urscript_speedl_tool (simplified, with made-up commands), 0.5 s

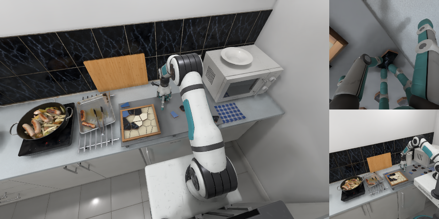R 0 814 697, 0 100 0, 98 0 17, 22, tips 0 -19 147, 104 -34 136, 12 15 147, -12 15 147, -105 -34 136. Base. Camera 898, 0 81 59, 100 0 0

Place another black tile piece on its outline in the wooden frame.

speedl(in_tool([-0.028, -0.018, -0.064, 0.00, 0.00, -0.32]), a=5)
rq_move(243)
set_thumb([0.000, 0.000, 0.000])
set_index([-0.018, 0.005, 0.010])
set_middle([0.002, 0.001, -0.001])
set_ring([0.000, 0.000, 0.000])
set_little([0.004, 0.001, 0.003])
set_base([0.000, 0.000, 0.000])
